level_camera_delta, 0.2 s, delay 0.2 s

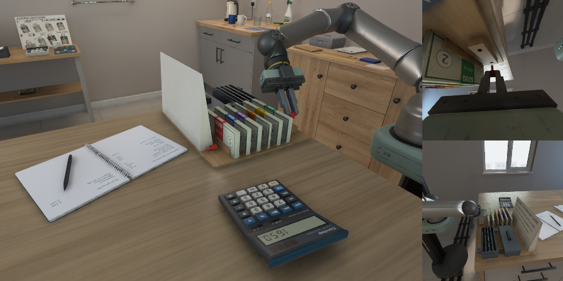R 208 289 673, 16 65 -74, 98 0 21, 12. Base. Camera 350, -1 49 87, 100 1 0

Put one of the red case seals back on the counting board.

R500502500499501499488 B500500500
